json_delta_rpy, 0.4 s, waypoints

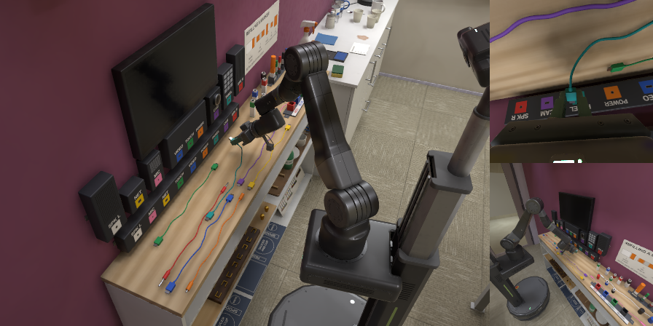R 524 -401 72, 71 -16 -69, 27 96 6, 19. Base. Camera 163 834 1113, 19 -72 -67, -97 -25 0

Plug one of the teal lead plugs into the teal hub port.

{"arm": {"position": {"x": 8.7, "y": 6.4, "z": -2.0}, "rotation": {"roll": -5.0, "pitch": -5.8, "yaw": 5.7}, "grip": 0.00}, "base": {"forward": -0.2, "left": 0.1, "turn_left": 0.0}}
